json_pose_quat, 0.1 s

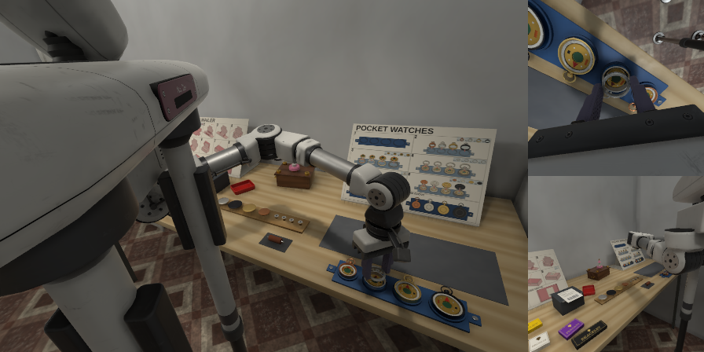R 118 -537 51, 0 0 -100, -18 98 0, 43. Base. Camera -292 -298 548, 89 1 -45, -5 -99 -11
{"arm": {"position": [0.118, -0.537, 0.051], "rotation": [0.000, 0.092, -0.996, 0.000], "gripper": 0.043}, "base": [0.000, 0.000, 0.000]}

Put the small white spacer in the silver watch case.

{"arm": {"position": [0.117, -0.536, 0.044], "gripper": 0.040}}
